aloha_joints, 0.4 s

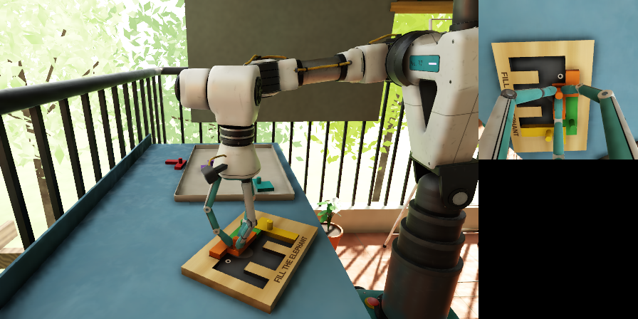R joints 92 -2 -87 76 -99 92 -44, 498 195 43, 1 -1 -100, 52 -85 1, 9, tips 0 -9 199, 10 6 199, -10 6 199. Torso joints 231. Base. Camera 465 691 386, 5 -94 -33, -100 -5 0
[1.598, -0.034, -1.511, 1.321, -1.726, 1.606, -0.767, 0.05, 0.000, -0.009, 0.199, 0.010, 0.006, 0.199, -0.010, 0.006, 0.199, 0.231, 0.000, 0.000, 0.000]

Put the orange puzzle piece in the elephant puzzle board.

[1.586, -0.031, -1.520, 1.318, -1.733, 1.593, -0.781, 0.00, 0.000, 0.000, 0.196, -0.004, -0.002, 0.193, 0.004, -0.002, 0.193, 0.231, 0.000, 0.000, 0.000]
